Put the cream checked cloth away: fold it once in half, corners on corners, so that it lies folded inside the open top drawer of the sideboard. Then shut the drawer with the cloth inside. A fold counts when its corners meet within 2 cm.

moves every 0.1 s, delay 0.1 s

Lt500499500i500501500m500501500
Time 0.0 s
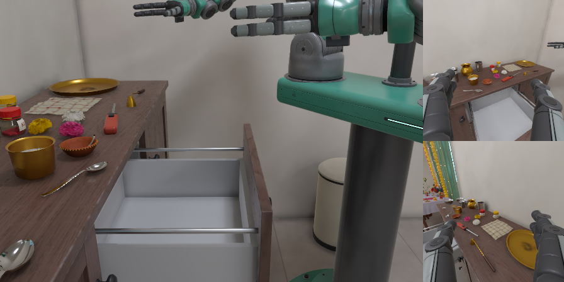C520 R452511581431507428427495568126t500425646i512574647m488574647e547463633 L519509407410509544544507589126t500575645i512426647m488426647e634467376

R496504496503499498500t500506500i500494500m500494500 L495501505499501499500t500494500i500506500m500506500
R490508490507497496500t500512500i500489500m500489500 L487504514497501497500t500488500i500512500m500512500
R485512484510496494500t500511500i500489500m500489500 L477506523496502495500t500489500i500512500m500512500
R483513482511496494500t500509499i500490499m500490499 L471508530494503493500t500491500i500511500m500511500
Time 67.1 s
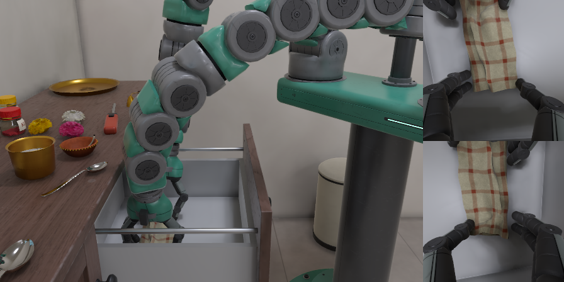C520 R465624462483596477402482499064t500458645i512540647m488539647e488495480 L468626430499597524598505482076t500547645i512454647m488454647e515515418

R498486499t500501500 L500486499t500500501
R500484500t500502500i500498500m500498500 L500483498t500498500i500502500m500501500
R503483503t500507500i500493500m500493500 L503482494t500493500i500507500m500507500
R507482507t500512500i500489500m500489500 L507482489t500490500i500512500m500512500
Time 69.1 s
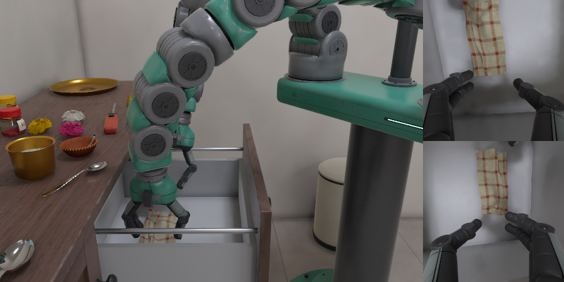C520 R473607469482596477402481499040t500471645i512528646m488528646e498479484 L470615426498598520599505484069t500544645i512457646m488457647e518502419

L494513511497498501500
L494512508
L496512505
L498512501
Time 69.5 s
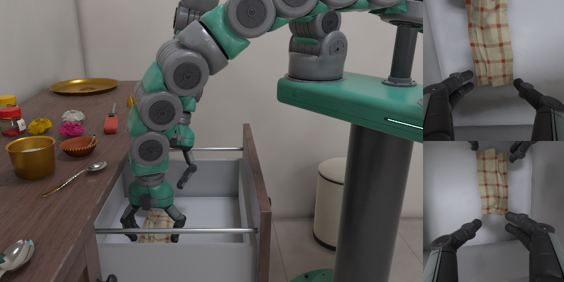C520 R473607469482596477402481499040t500471645i512528646m488528646e498479484 L468620430497598518599506486070t500544645i512457646m488457647e516507423

L499512501
L499512501
L499512500t500498500i500502500m500502500
L500508500t500497500
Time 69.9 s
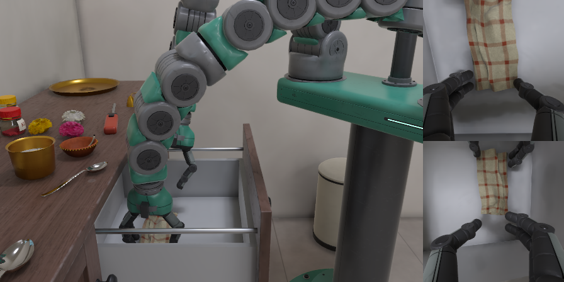C520 R473607469482596477402481499040t500471645i512528646m488528646e498479484 L467625431497598518599506486069t500544645i512457646m488457647e515511423

L499503500t500494500i500505500m500504500
L498502500t500490500i500507500m500507500
L497501500500501501500t500489500i500507500m500507500
hold
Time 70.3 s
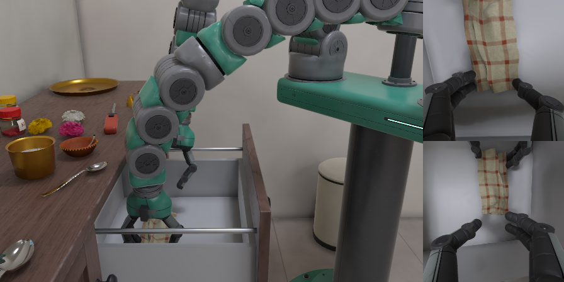C520 R473607469482596477402481499040t500471645i512528646m488528646e498479484 L467626430498598517599505486061t500540645i512463646m488462647e514513422

Li500504500m500504500
L498501501i500503500m500503500
hold
hold
hold
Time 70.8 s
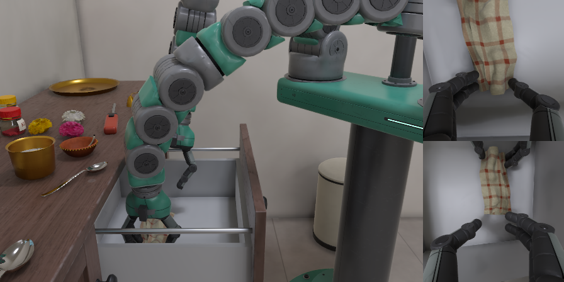C520 R473607469482596477402481499040t500471645i512528646m488528646e498479484 L466626430498598517599505485050t500534645i512468646m488467647e514514422

L498501501500500504500t500498500
L497500501500500506500t500501500i500498500m500498500
L497499501500500507500t500504500i500495500m500495500
L497498500500500507500t500505500i500494500m500494500
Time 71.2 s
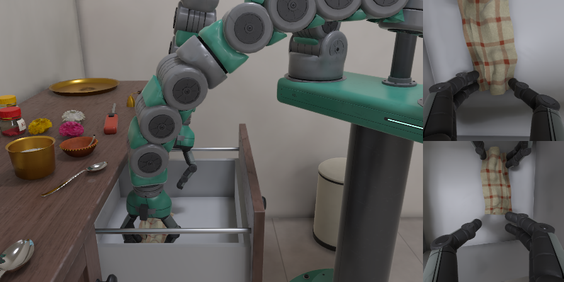C520 R473607469482596477402481499040t500471645i512528646m488528646e498479484 L466626431493598517598510485051t500535645i512467646m488467647e515513423

L498494500t500505501i500495500
L499490500
L500485499
L502483497t500500499
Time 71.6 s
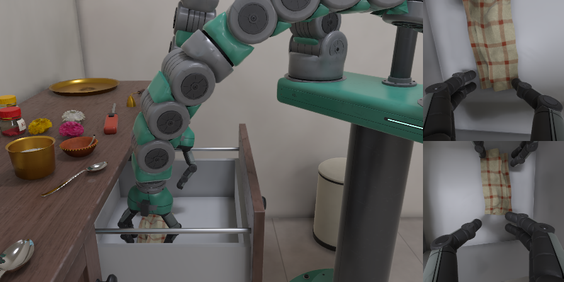C520 R473607469482596477402481499040t500471645i512528646m488528646e498479484 L465623431488598517598514485062t500541646i512462646m488462647e517509424

L505481492t500499500
L508481487
L512480483
L513480481
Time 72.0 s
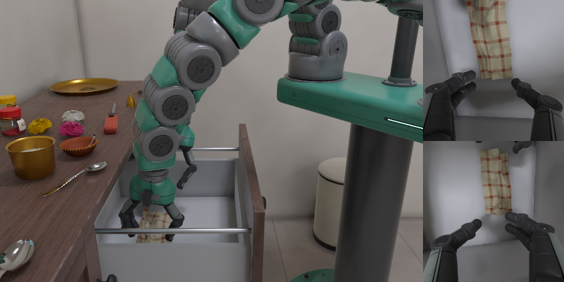C520 R473607469482596477402481499040t500471645i512528646m488528646e498479484 L468615427488598517598515485061t500540646i512462646m488462647e519502423

L511481482
L510485486
L507493493
hold
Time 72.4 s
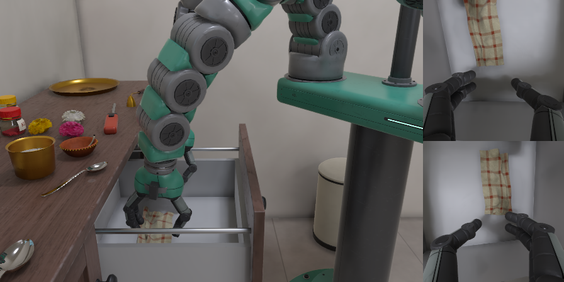C520 R473607469482596477402481499040t500471645i512528646m488528646e498479484 L472608420488598517598515485061t500540646i512462646m488461647e522494420

L500500500
hold
R500501500
R497507498500500501500
R494515496
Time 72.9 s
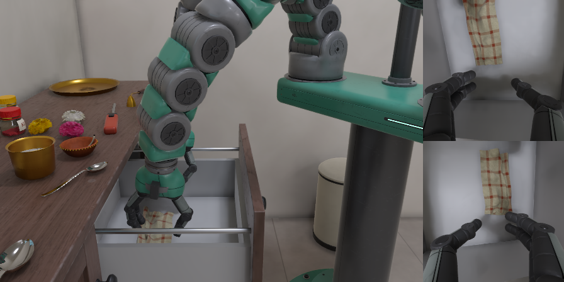C520 R472608469482596477402481499040t500471645i512528646m488528646e498479483 L472608420488598517598515485061t500540646i512462646m488461647e523494420

R491522495500500502500
R490525496500500502500
R492523496500500502500
R495519497
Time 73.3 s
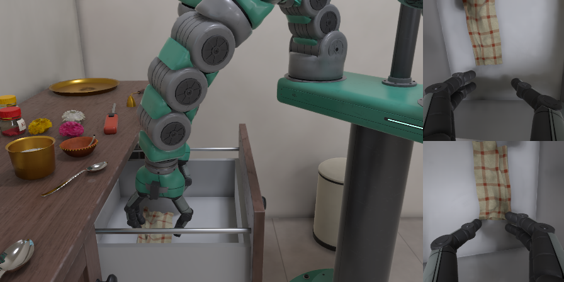C520 R469617467480595477402479498040t500471645i512528646m488528646e498488478 L472608420488598517598515485061t500540646i512461646m488461647e523494420

R497515498
R498513499499500501500
R499511499e502513496
R499510500500500501500e501511497
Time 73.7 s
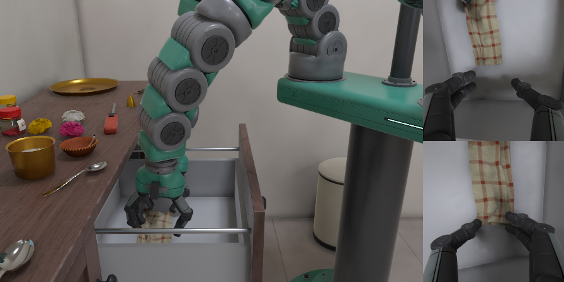C520 R468623466479595477402478499040t500471645i512528646m488528646e498495475 L472608420488598517598515485061t500540646i512461646m488461647e523494420

R499506500e499506499
R498503501
R497502501
R496502501
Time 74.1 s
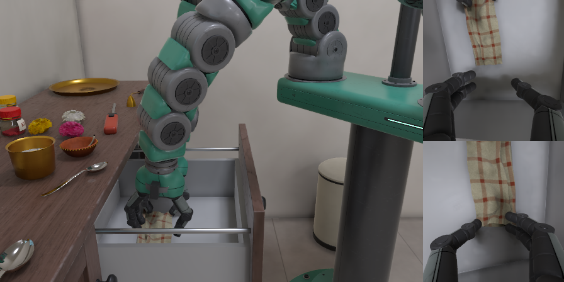C520 R467625466479595477402478499040t500471645i512528646m488528646e498498475 L472608420488598517598515485061t500540646i512461646m488461647e523494420

R496502501t500503500i500497500m500497500
R496502501t500507499i500495499m500495499
Ri500494499m500495499
R499500501
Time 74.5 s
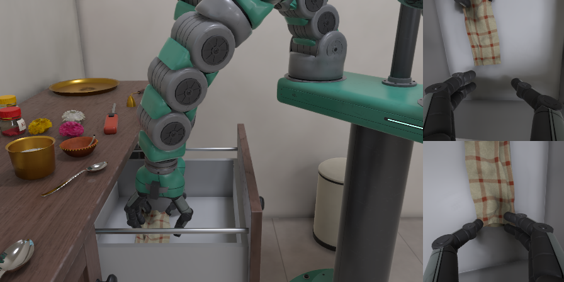C520 R465625466479595477402478499032t500475644i512525646m488525646e496498476 L472608420488598517598515485061t500540646i512462646m488461647e523494420

R500495501t500495501i500504501m500504501
R500490501
R502485501
R503481501
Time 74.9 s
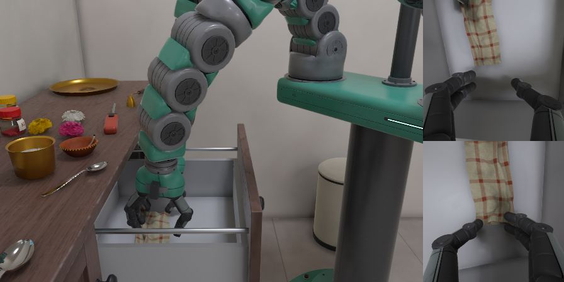C520 R465623467479595477403478499037t500472645i512527646m488527646e496496476 L472608420488598517598515485061t500540646i512462646m488461647e523494420

R506477502
R509476504
R512478505
R511481505
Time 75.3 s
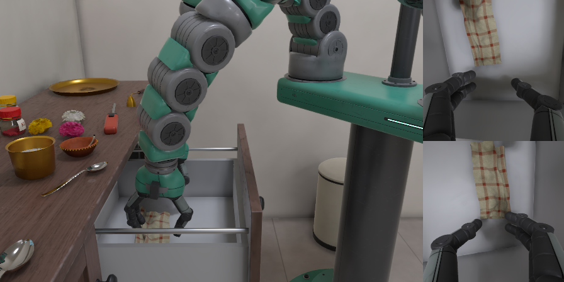C520 R468613468478595477403477499039t500471645i512528647m488528647e500488478 L472608420488598517598515485061t500540646i512461646m488461647e523494419

R506488503
hold
hold
hold
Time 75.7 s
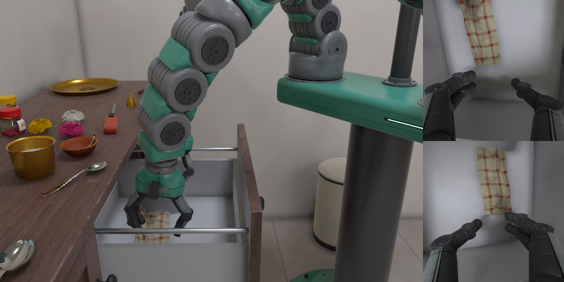C520 R470609469478595477403478499039t500471645i512528647m488528647e503482479 L472608420488598517598515485061t500540646i512462646m488461647e523494419

R501488501499504499500 L503488500501495500500t500497500i500503500m500503500
R503476502498509499500e501475514 L506475500502490500500t500492500i500508500m500508500
R505465502497514499500e505465519 L508462500503486500500t500488500i500512500m500512500
R507461503496516498500 L509457500503483499500t500488500i500512500m500512500
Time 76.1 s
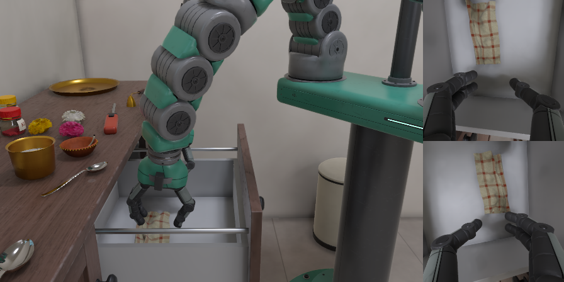C520 R471603469477595477403478507039t500471645i512528647m488528647e503478482 L474601420486597518599515494052t500535646i512466647m488466647e524489421

R508458504496517498500 L511454500503481498500t500487500i500512500m500512500
R508458503496518498500 L511453500504481498500t500487500i500512500m500512500
R507456502496518498500 L515457501504481498500t500488500i500512500m500512500
R507457503497518498500 L518462502504481498500t500497499i500502500m500502500
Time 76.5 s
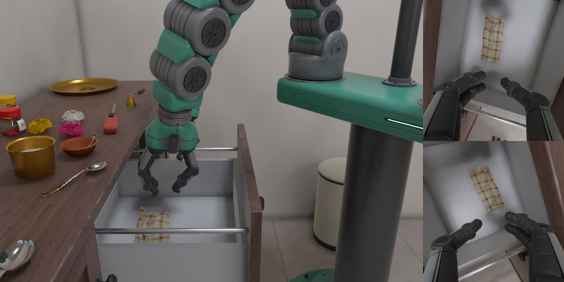C520 R474586471474594477407482532039t500471645i512528647m488528647e508461490 L478582420483597519597513521021t500519646i512481647m488481647e530472424

R507457505497518498500 L522468504503481499500t500493498i500505499m500505499
R507459508496518497500 L527474506503481498500t500497500i500504500m500504500e523472517
R506460511496518497500 L533481507504481498500t500497499i500503499m500503499e524475517
R505462515496518498500 L537487507504481498500t500500501i500501500m500501500
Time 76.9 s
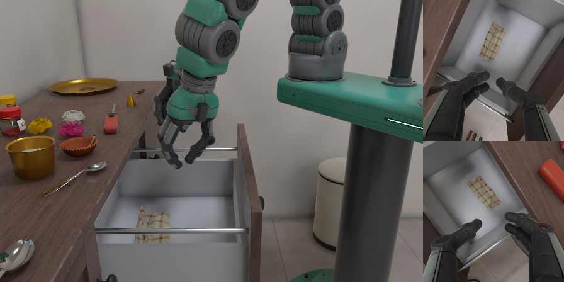C520 R477568473471593478418487555039t500471645i512528647m488528647e515446502 L488570422479596518588511547009t500513645i512486646m488486647e540458429

R505465520497518498500 L541493510503481499500t500499500i500501500m500501500
R505467524497518498500 L545497512503481498500t500496499i500503499m500503499
R505468528497518498500 L548500512503481498500t500499500i500499500m500501500
R504469531497518498500 L547500511503481498500t500502500i500500501
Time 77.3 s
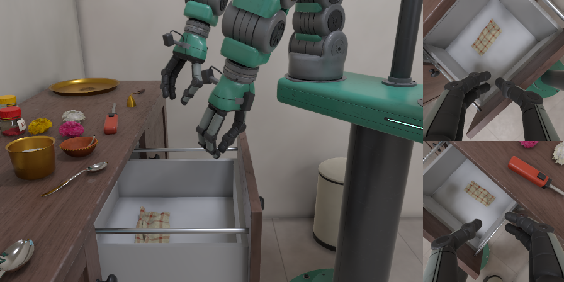C520 R480554482468593481434493575039t500471645i512528647m488528647e524435514 L505567426475595517572507569005t500511645i512488646m488488646e551450434

R503470530496517498500e517482539 L546501511503481498500t500503501i500500501
R503473528497516498500e514485539 L543503511504482498500
R502477523498513499500 L537513508503483499500
R501483518498510499500 L527521506503486501500
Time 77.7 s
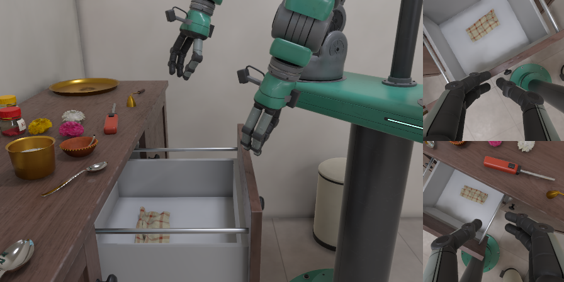C520 R482542494467593483453499588039t500471645i512528647m488528647e531427530 L524568430472595515551501586008t500513645i512488647m488488646e565445432

R499490511499506500500 L516526504502491503500
R499496503 L507527502502495503500
L502527500501496503500
L498526499500497504500
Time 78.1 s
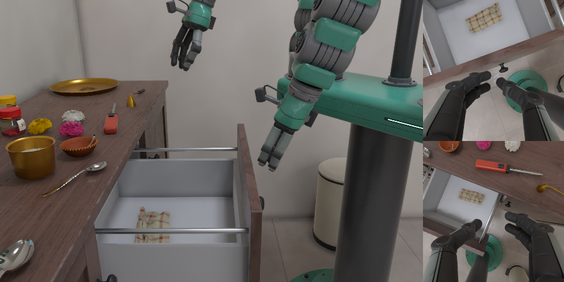C520 R482539497466593484459500591039t500471645i512528647m488528647e535425536 L530579432466593515540500591008t500513646i512488647m488488646e574453413

L494525500501496505500
L488519500501496505500
L484512500501497504500
L481506501501498503500
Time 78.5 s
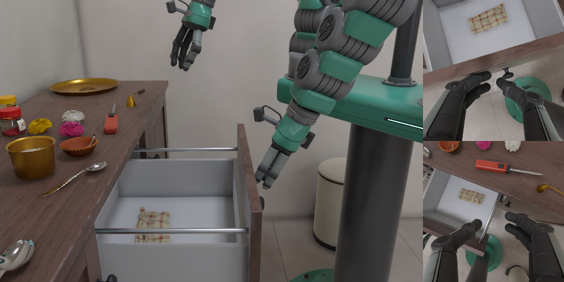C520 R482539497466593484459500591039t500471645i512528647m488528647e535425536 L526588432460590515535500594008t500513646i512489646m488488646e580472396

L479504501500497503500
L475502500500497504500
L470501500501496505500i500498500
L462502500502496506500i500498501
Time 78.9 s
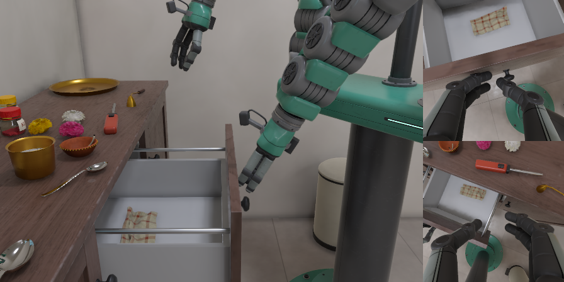C520 R482539497466593485459500591039t500471645i512528647m488528647e535425536 L517589432455588514532501595007t500513646i512490646m488488646e578478395

L455503500502495507500i500497501e485520503
L448503501502494508500i500496502e479520507
L444503500502493509500e475519511
L443503501502494508500e469513517
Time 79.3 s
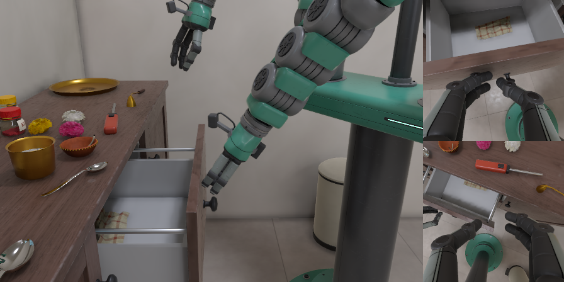C520 R482539497465593485459500591039t500471645i512528647m488528647e535425535 L497590433446583514525500597007t500513646i512490646m488488646e570484397

L442502499501496506500i500497501e462506523
L446502501501498504500e460502527
L450502500
L456501500i500499500
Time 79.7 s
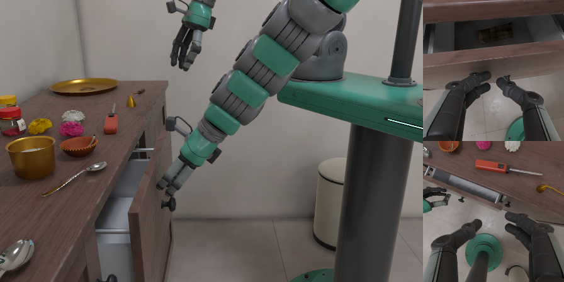C520 R482539497465593485459500591039t500471645i512528647m488528647e535425535 L474591433441579513520499598008t500513646i512488647m488488646e554486407

L462499500499499501500
L471500501
L478499501
L487499502500500501500i500501500
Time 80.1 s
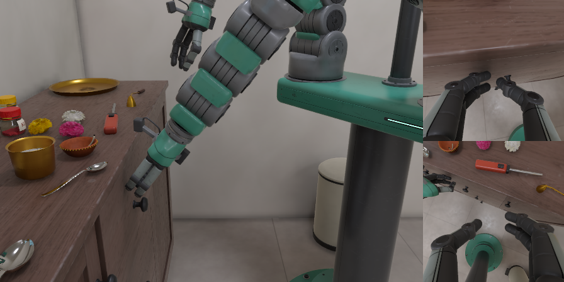C520 R482539497465593485459500591039t500471645i512528647m488528647e535425535 L460591433440579512520500598008t500513646i512488646m488488646e540486417

Lt500501500i500499500m500499500
L506496499t500506500i500492501m500494500
L520490499t500511500i500484501m500489500
L532486499t500509500i500488501
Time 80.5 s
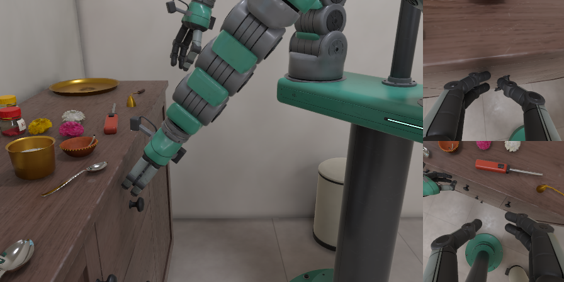C520 R482539497466593485459500591039t500471645i512528647m488528647e535425536 L460590433440579512519500598015t500517646i512485646m488485646e539486418

L537485501i500494500
R500500500 L528489499i500499500
L514495501i500501500
L504499499
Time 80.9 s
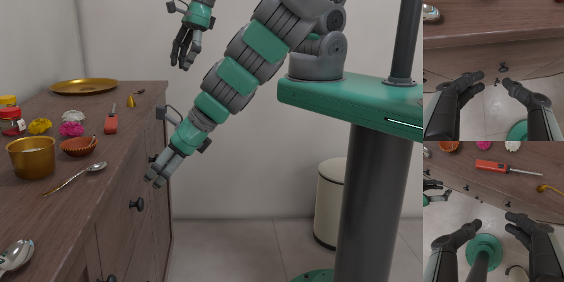C520 R482539497466593485459500591039t500471645i512528647m488528647e535425536 L472585433439578512519500598030t500524646i512476647m488477646e551481410

hold
hold
hold
hold
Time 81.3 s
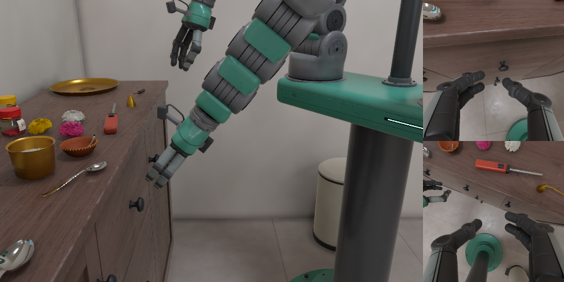C520 R482539497466593485459500591039t500471645i512528647m488528647e535425536 L473585433440579512520500598030t500524646i512477647m488477646e551480410

hold
hold
hold
hold
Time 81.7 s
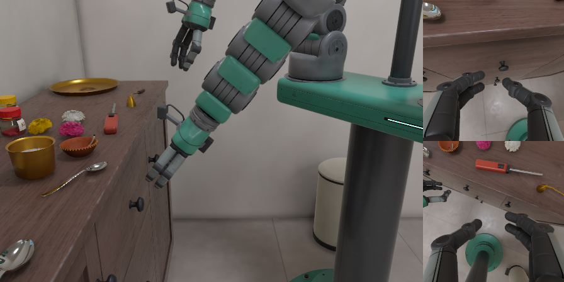C520 R482539497466593485459500591039t500471645i512528647m488528647e535425536 L473585433440579512520500598030t500524646i512477647m488477646e551480410

hold
